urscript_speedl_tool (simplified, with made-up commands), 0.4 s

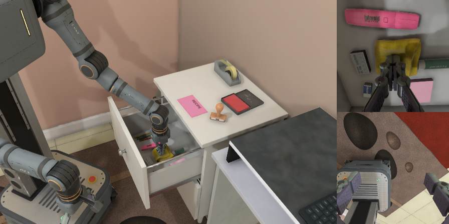R -282 864 462, 0 100 0, -41 0 -91, 106. L -39 1014 867, 0 100 0, 91 0 41, 0. Camera 1048, 0 67 75, 100 0 0

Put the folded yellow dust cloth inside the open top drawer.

right: speedl(in_tool([0.000, 0.000, 0.000, 0.00, 0.00, 0.00]), a=5)
right: rq_move(0)
left: speedl(in_tool([0.002, -0.007, -0.053, 0.00, 0.00, 0.00]), a=5)
left: rq_move(159)
